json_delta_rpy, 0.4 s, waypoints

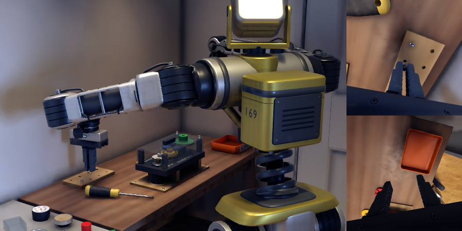R 613 -240 187, 0 0 -100, -57 -82 0, 46. L 486 298 52, -1 0 -100, 79 61 -1, 8. Base. Camera -1038 776 600, 87 -44 -24, -45 -89 0

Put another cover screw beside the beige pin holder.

{"right": {"position": {"x": -0.1, "y": -0.3, "z": -0.1}, "rotation": {"roll": 0.1, "pitch": 0.1, "yaw": -0.1}}, "left": {"position": {"x": 0.8, "y": 0.2, "z": -6.3}, "rotation": {"roll": 0.0, "pitch": -0.2, "yaw": 0.1}, "grip": 0.00}}
